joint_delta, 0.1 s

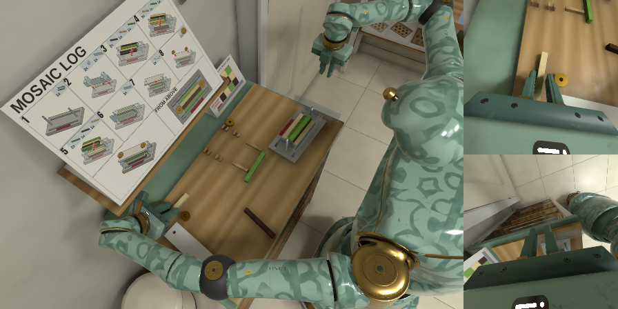R joints 120 70 -95 119 -121 118 -76, 446 -331 142, 0 -1 -100, -100 10 0, 16. L joints 96 36 -93 32 -77 110 -140, 641 304 49, -7 -71 -70, -99 10 0, 21. Torso joints 208. Base. Camera 248 451 972, 32 -38 -87, -84 -54 -7

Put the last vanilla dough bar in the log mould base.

L490494501489502496492500 B500500500
